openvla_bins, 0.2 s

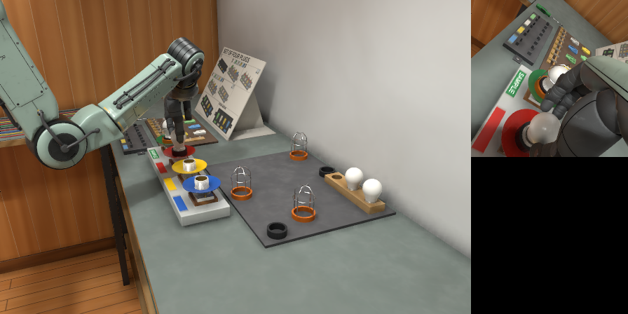R -163 -67 1140, 4 92 40, -30 -37 88, 45, tips 19 24 148, 31 88 150, 8 88 150, -13 48 79. Base. Camera 512, -3 -92 -39

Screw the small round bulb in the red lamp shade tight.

129 128 128 126 91 113 81 128 129 128 128 127 128 128 127 128 128 128 128 128 128 128
